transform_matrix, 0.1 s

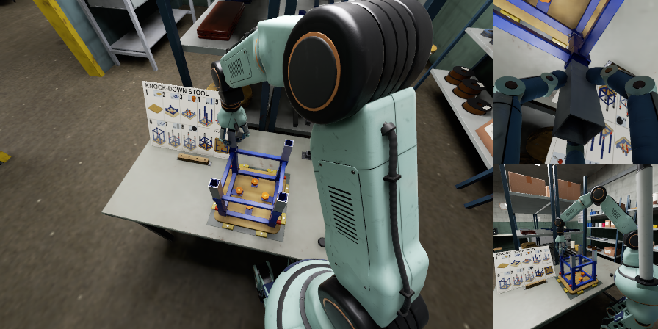R 498 147 262, 0 1 -100, 42 91 1, 26, tips 0 -19 145, 20 10 145, -20 10 145. Base. Camera 42 195 783, 54 -12 -84, -21 -98 0
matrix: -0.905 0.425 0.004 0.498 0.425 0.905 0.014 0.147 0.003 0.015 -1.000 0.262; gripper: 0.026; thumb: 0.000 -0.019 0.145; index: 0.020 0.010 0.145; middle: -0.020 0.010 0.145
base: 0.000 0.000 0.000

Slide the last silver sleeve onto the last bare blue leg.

matrix: -0.905 0.424 0.007 0.498 0.424 0.905 0.015 0.147 0.000 0.017 -1.000 0.243; gripper: 0.011; thumb: 0.000 -0.012 0.141; index: 0.006 0.006 0.139; middle: -0.006 0.006 0.139
